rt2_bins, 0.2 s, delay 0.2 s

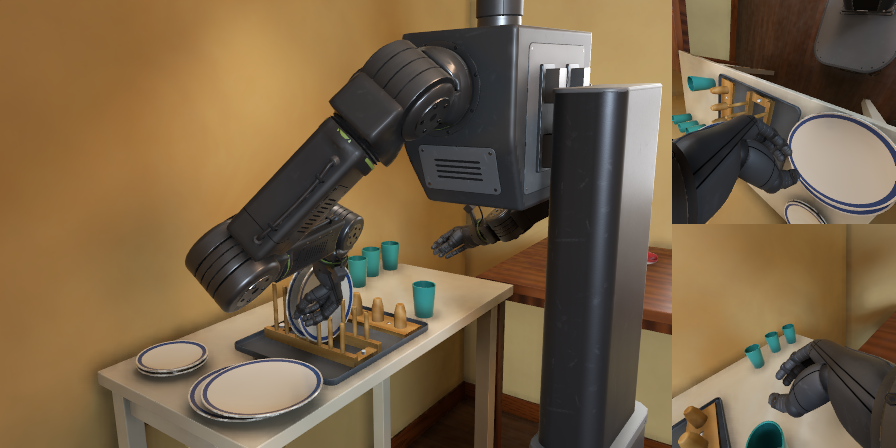R 421 -448 961, 67 46 -57, 57 -82 0, 18, tips 12 24 104, 18 55 105, 4 55 105, -11 55 102, -23 57 92. L 383 82 961, 57 46 -69, 7 80 59, 18, tips 12 -24 104, 18 -54 105, 4 -55 105, -10 -55 102, -23 -57 92. Base. Camera -363 855 1386, 63 -74 -23, -76 -64 -3

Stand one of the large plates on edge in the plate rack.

0 128 128 128 128 128 128 198 128 128 128 128 128 128 128 128 128 128 128 128 128 128 128 120 123 102 153 145 105 198 128 128 128 128 128 128 128 128 128 128 128 128 128 128 128 128 128 128
